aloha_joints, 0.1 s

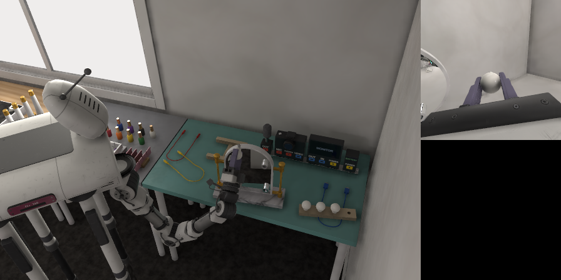R joints 21 18 15 123 -72 63 -146, 687 -87 386, 53 62 58, -51 -33 80, 37. Torso joints 613. Base. Camera 252 -1094 1415, 23 72 -66, 93 -37 -8
[0.372, 0.316, 0.253, 2.142, -1.258, 1.107, -2.546, 0.34, 0.613, 0.000, 0.000, 0.000]

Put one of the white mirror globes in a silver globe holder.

[0.447, 0.242, 0.237, 2.200, -1.366, 1.349, -2.565, 0.30, 0.613, 0.000, 0.000, 0.000]
